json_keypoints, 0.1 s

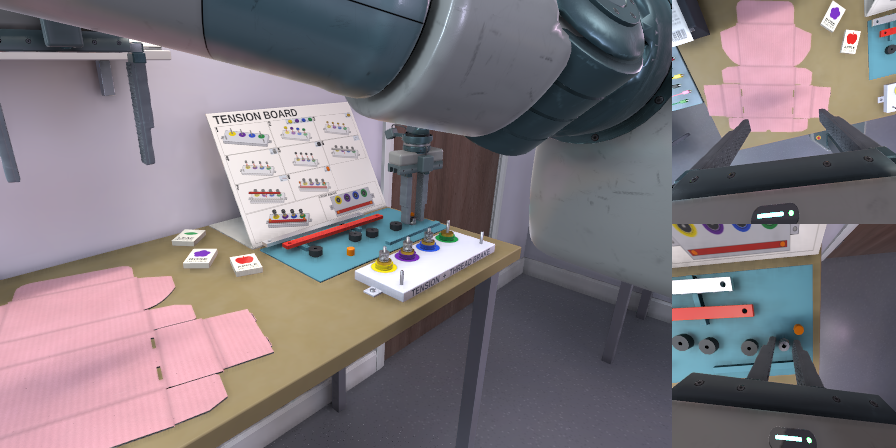R 596 -221 18, 0 0 -100, -12 -99 0, 32. L 471 473 271, 0 0 -100, 0 -100 0, 128. Base. Camera -106 539 380, 75 -56 -35, -60 -80 0
{"right": {"points": [596.2, -220.4, 138.2, 598.8, -194.8, 18.2, 592.5, -246.2, 18.3]}, "left": {"points": [471.2, 473.4, 390.6, 471.1, 399.2, 270.8, 471.0, 547.2, 270.5]}, "base": [0.0, 0.0, 0.000]}

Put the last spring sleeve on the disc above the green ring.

{"right": {"points": [595.9, -220.0, 136.3, 598.7, -194.3, 16.3, 592.5, -245.8, 16.3]}, "left": {"points": [471.0, 473.3, 390.7, 470.9, 399.3, 270.8, 470.9, 547.3, 270.7]}}
